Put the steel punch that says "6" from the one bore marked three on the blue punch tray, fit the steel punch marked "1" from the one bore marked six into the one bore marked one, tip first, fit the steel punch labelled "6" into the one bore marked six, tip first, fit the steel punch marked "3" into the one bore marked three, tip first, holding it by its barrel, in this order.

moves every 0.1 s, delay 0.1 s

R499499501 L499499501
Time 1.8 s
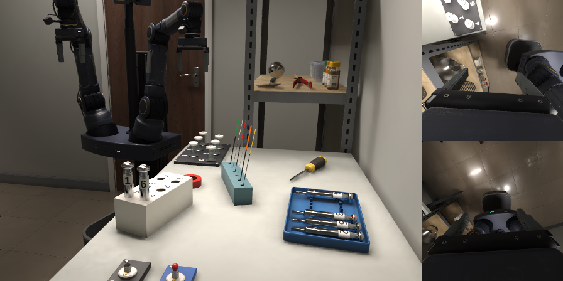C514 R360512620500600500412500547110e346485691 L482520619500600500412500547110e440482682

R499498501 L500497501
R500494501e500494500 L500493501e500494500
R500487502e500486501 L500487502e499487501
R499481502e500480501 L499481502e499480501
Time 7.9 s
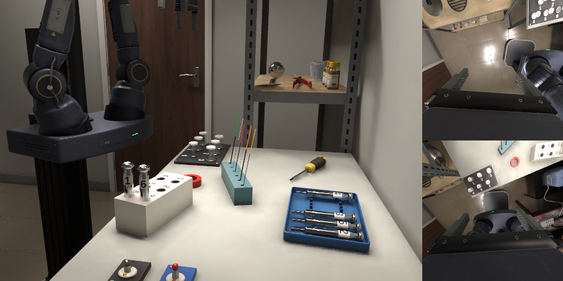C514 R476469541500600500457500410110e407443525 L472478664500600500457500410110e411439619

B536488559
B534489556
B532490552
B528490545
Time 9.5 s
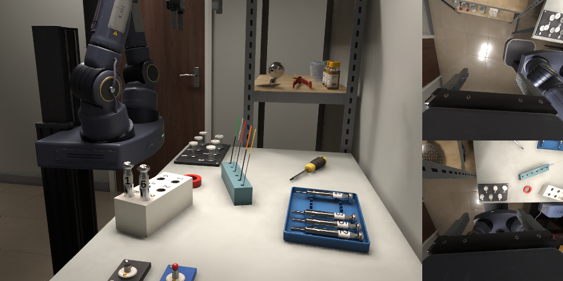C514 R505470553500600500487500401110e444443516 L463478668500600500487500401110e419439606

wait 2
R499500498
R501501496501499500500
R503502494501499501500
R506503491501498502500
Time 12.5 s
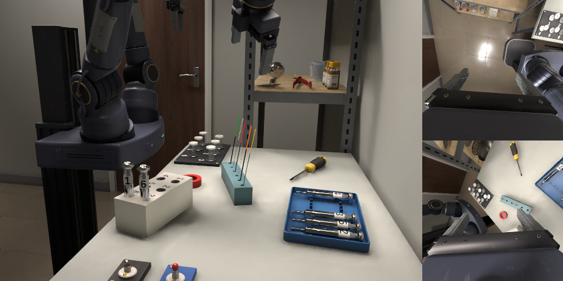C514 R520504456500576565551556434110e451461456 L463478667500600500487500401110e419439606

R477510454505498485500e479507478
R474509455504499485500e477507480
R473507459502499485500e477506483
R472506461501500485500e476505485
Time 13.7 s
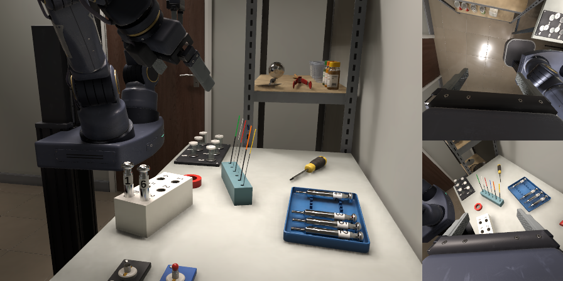C514 R486511412542563565575516436110e423466442 L463478667500600500487500401110e419439606

R480500486496501492500e485500499
R482499489497501494500
R485499491497500495500
R487499493497500496500
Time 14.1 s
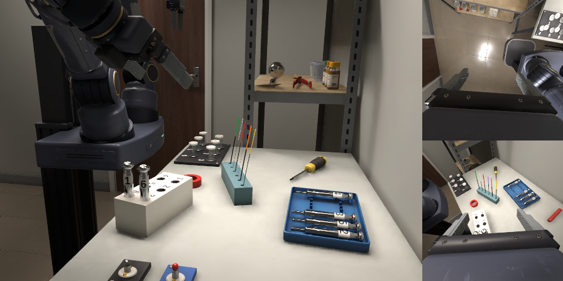C514 R478511406549562561575505434110e418466441 L463478667500600500487500401110e419439606

R491499495498501497500
R494499497499501498500
R496500499
hold
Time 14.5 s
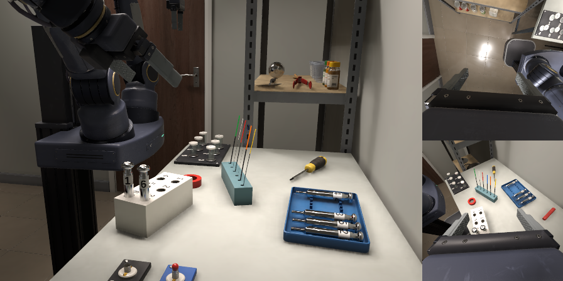C514 R475511404552562559575501434110e416466442 L463478667500600500487500401110e419439606

hold
R500499501
hold
R498503500500500500488
R493513499
R486524497502499498475
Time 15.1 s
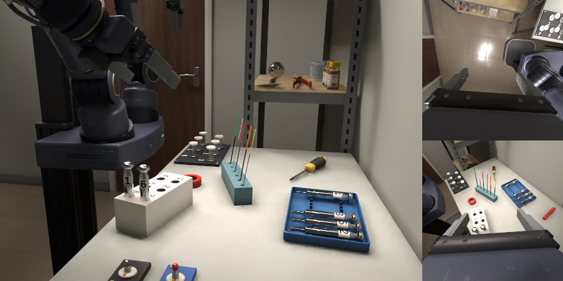C514 R474514404552562559575501434102e416466441 L463478667500600500487500401110e419439606

R481535497504498496500
R478542496506497495486
R478545498507497495500
R479546499507498494487
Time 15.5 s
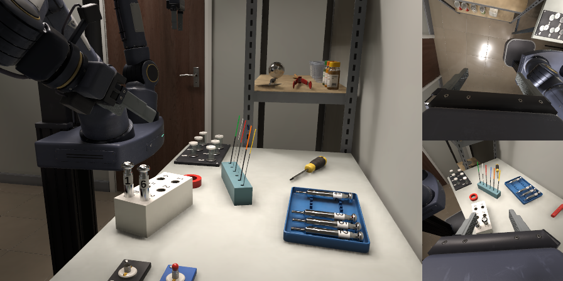C514 R466531402553553566577501437073e412475434 L463478667500600500487500401110e419439606

R482546501507498494500
R485548504507497494488
R490547508506497495500
R494543511506498495488
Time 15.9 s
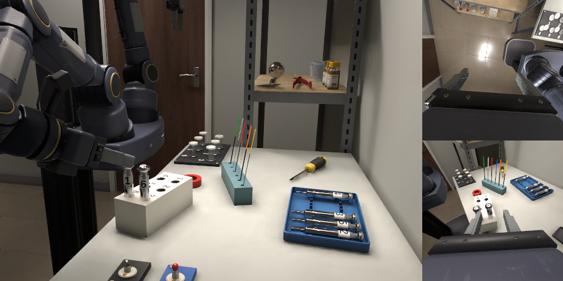C514 R460551404555541573580500440048e408490427 L463478667500600500487500401110e419439606

R499531512505498496500
R502519510503499497487
R503508507501499499500
R501502503
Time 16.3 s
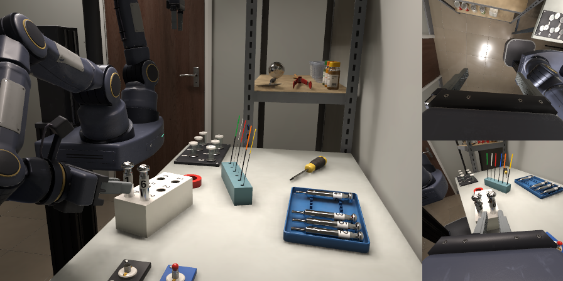C514 R460561407555534576581500441023e408497424 L463478667500600500487500401110e419439606

R500500501500500500500
hold
R500499501
hold
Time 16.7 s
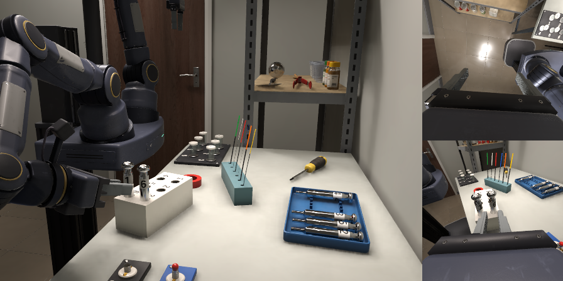C514 R460561407555534576581500441023e408497424 L463478667500600500487500401110e419439606

hold
hold
hold
R500498502
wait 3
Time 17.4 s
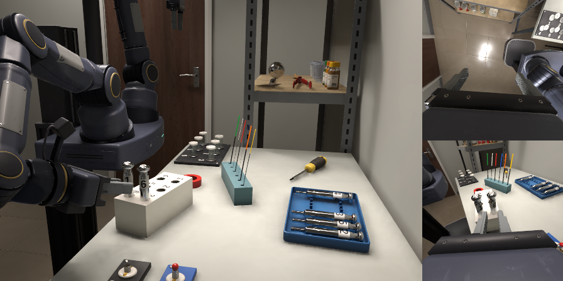C514 R460561408555534576581500441023e408496424 L463478667500600500487500401110e419439606

R502503505
R506507509
R510509515
R513508519
R513507519
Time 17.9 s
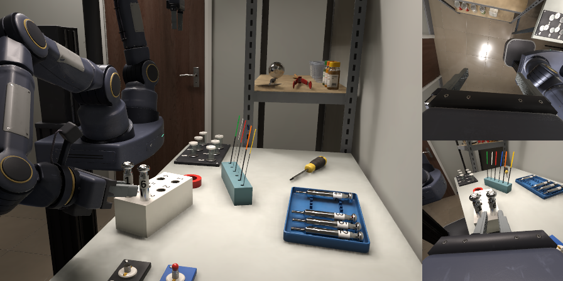C514 R463564412555534576581500441023e408495425 L463478667500600500487500401110e419439606

R511506516
R508504513
R506503510
hold
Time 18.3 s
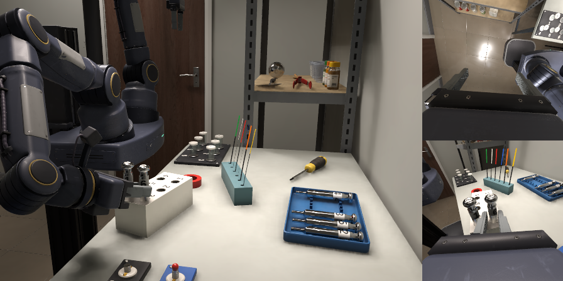C514 R468567418555534576581500441023e409494425 L463478667500600500487500401110e419439606

R501500502
R500499501500501500477
hold
hold
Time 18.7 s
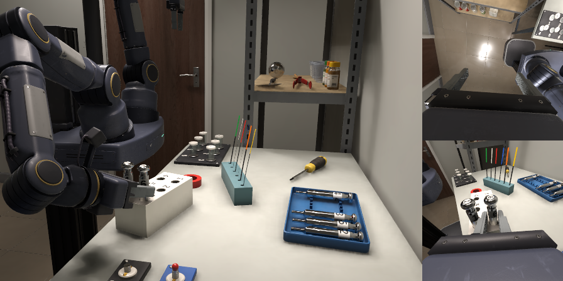C514 R468567419556534576580500441023e409494425 L463478667500600500487500401110e419439606

hold
hold
hold
hold
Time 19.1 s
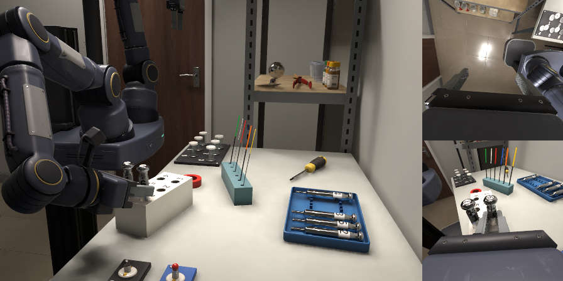C514 R468567419556534576580500441018e409494425 L463478667500600500487500401110e419439606

hold
R499491501
R500480501
R500469501
R500462501
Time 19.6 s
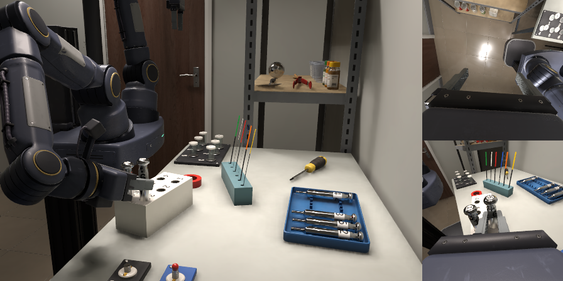C514 R468560419556534575580500440018e409489427 L463478667500600500487500401110e419439606

R499459501499498500500
R500459501496496499500
R504464503492493497500
R507467505488490495500
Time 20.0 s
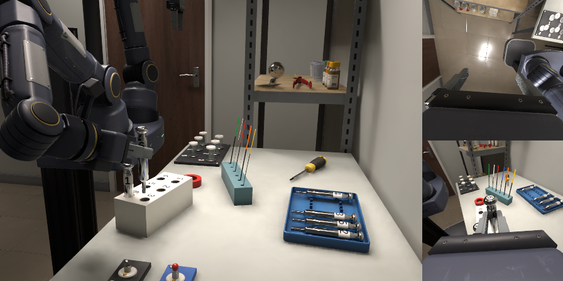C514 R469544419552538576584495445018e409478433 L463478667500600500487500401110e419439606

R513472506487488495500
R518476508486487495500
R523481510486487494500
R527485511486488494500
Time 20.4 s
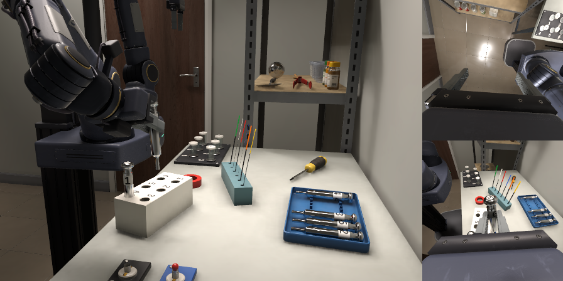C514 R476534422541550576591479464018e414471437 L463478667500600500487500401110e419439606

R531488512485487495500
R532492512486488495500
R534495512486488495500
R535498513486488495500
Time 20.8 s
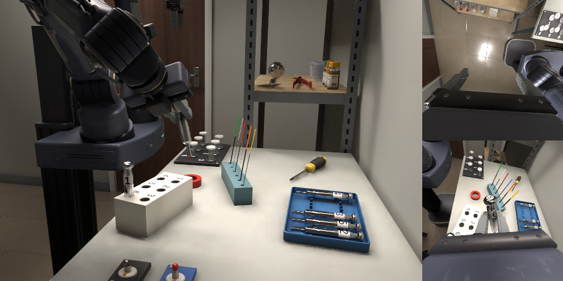C514 R490531427532563571594467487018e421468439 L463478667500600500487500401110e419439606

R536500513485487494500
R537502513486488494500
R538504513486488495500
R537507513486488495500
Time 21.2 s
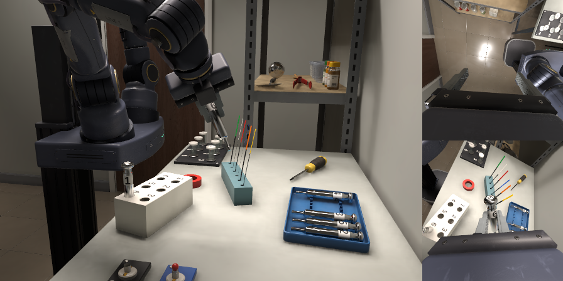C514 R506532432524575561591461512018e430469440 L463478667500600500487500401110e419439606

R538509514485488494500
R538510513485488494500
R538512512485487495500
R537514512486488495500
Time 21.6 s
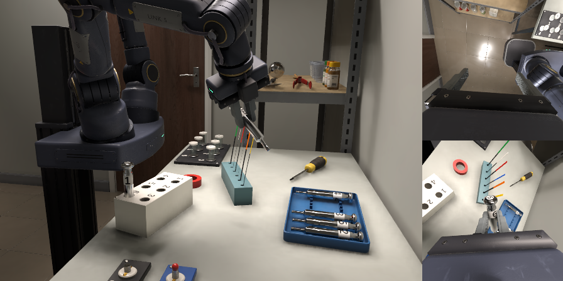C514 R523537437520586548583460538018e441471440 L463478667500600500487500401110e419439606

R537515512486488494500
R535516512485488494500
R535518511485488495500
R534520510485488495500
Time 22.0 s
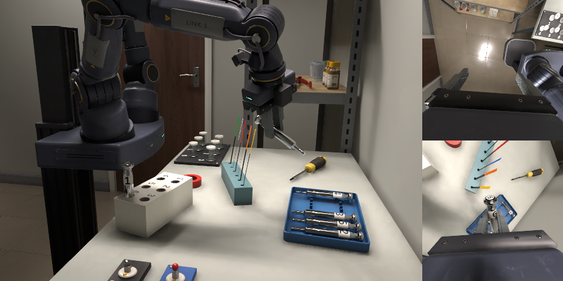C514 R538545441519593532572464560018e453475443 L463478667500600500487500401110e419439606

R533523510486487494500
R530524509486487494500
R527525508486488495500
R526527507485488495500
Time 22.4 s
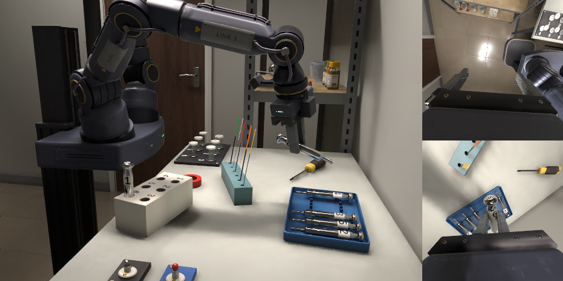C514 R552556445521596516556474579018e464480446 L463478667500600500487500401110e419439606

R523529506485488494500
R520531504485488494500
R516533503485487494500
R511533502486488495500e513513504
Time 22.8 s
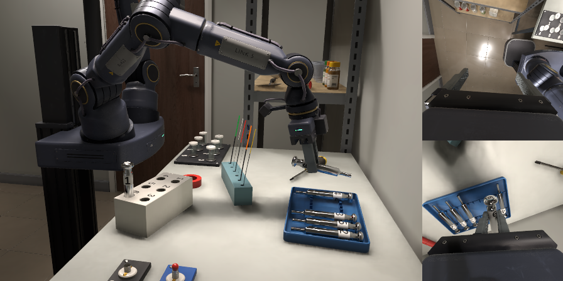C514 R562569447528596499539490592018e472485450 L463478667500600500487500401110e419439606

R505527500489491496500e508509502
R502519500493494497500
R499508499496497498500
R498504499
